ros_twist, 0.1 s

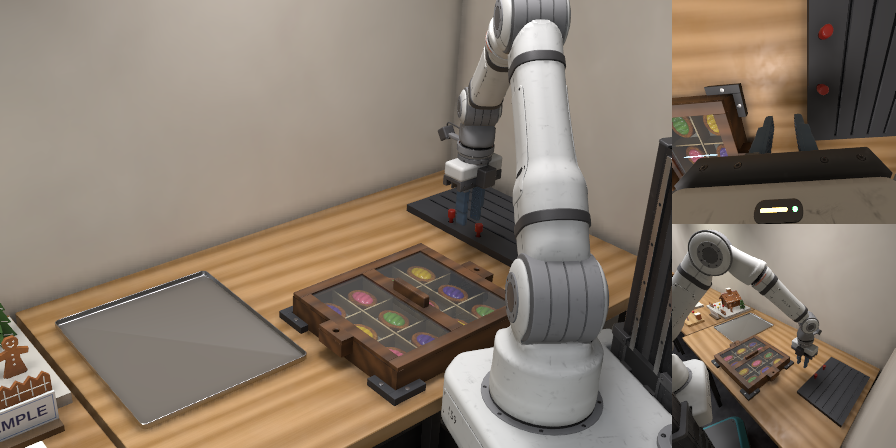R -69 -546 95, 1 0 -100, -93 -38 -1, 28. Base. Camera 611 861 869, -25 -85 -46, -96 28 1

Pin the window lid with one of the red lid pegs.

twist: {linear: {x: -0.136, y: -0.130, z: -0.044}, angular: {x: 0.00, y: 0.00, z: 0.00}}
gripper: {position: 0.028}
cmd_vel: {linear: {x: 0.000, y: 0.000}, angular: {z: 0.00}}
